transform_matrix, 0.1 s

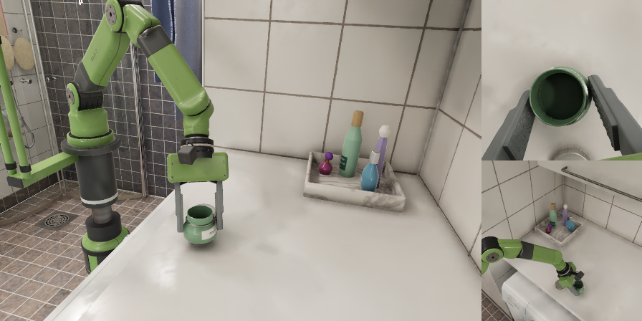R 480 -313 33, 22 -46 -86, -91 -42 -1, 60. Camera 661 -766 376, -22 90 -39, 97 26 5
matrix: 0.359 -0.907 0.218 0.480 -0.785 -0.420 -0.455 -0.313 0.504 -0.007 -0.863 0.033; gripper: 0.060

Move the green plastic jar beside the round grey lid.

matrix: 0.360 -0.909 0.212 0.464 -0.787 -0.418 -0.454 -0.309 0.501 -0.003 -0.865 0.021; gripper: 0.050
